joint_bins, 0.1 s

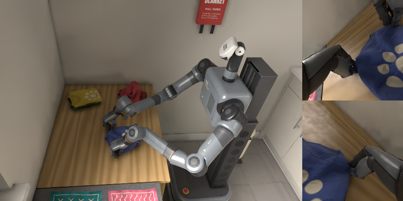R joints 39 12 -32 73 12 -71 37, 690 -79 22, -6 1 -100, 100 3 -6, 0, tips 15 36 123, 24 52 125, 6 52 125, -13 47 121. L joints 44 42 -60 94 28 -63 62, 645 115 21, -1 0 -100, -100 5 1, 0, tips 17 -35 124, 24 -51 125, 6 -50 126, -13 -47 121. Torso joints 578. Base. Camera 641 967 1156, -14 -75 -65, -99 12 8

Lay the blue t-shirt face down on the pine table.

128 128 128 128 128 128 128 0 128 128 128 128 128 128 128 128 128 128 128 128 128 128 128 128 128 128 128 0 128 128 128 128 128 128 128 128 128 128 128 128 128 128 128 128
